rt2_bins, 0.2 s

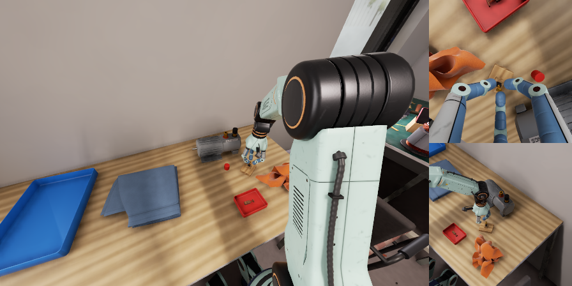R 350 -245 103, 0 7 -100, 96 29 2, 17, tips 0 -17 146, 14 8 145, -14 8 145. Base. Head -34 40. Camera 54 163 608, 64 -42 -64, -55 -83 0

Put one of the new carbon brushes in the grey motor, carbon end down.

0 139 118 124 122 128 134 218 128 128 128 128 128 128 128 128 128 128 128 128 128 128
